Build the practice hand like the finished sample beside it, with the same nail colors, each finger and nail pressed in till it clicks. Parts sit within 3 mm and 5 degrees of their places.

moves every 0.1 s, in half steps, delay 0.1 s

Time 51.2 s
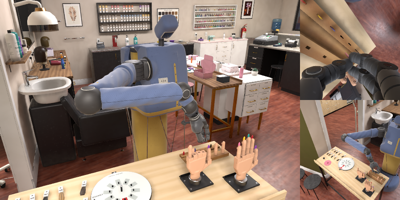C521 R571663518541587527534458584000t500494676i515507678m485507677e434583467

R455434432502502496500
R456434431501504498500
R455434428501504498500e429476530
R455436428502502496500e433476532
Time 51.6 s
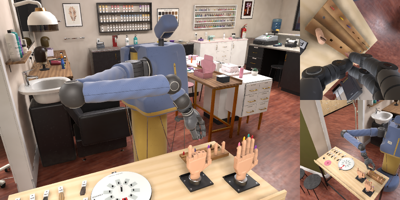C521 R561649503544585527535456583000t500494676i515507677m485507677e417578473

R456438426502502496500
R458442423501502498500
R459444421499504497500
R460444419500504496500
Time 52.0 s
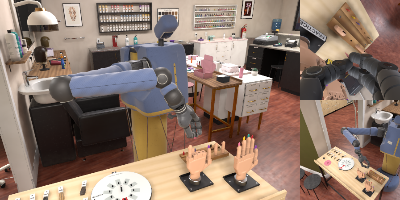C521 R551637486547584528535454582000t500494676i515507677m485507677e405573479

R461444417
R463448417501502498500e482480513
R468458424501502498500
R475474437501502498500
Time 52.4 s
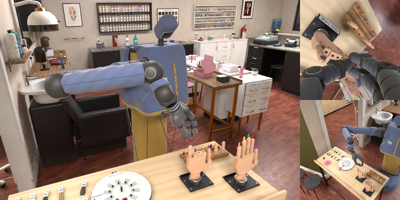C521 R543626468550582527535452580000t500494676i515507677m485507677e399571483

R483498457
R494522477
R502528492
R503516499498502499500
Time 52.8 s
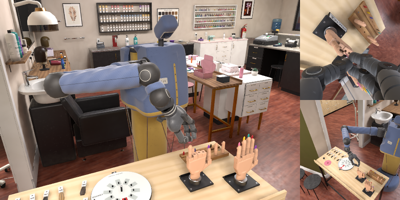C521 R540628460551582528535451580000t500494676i515507677m485507677e398570483

hold
hold
hold
R502500501498500504500
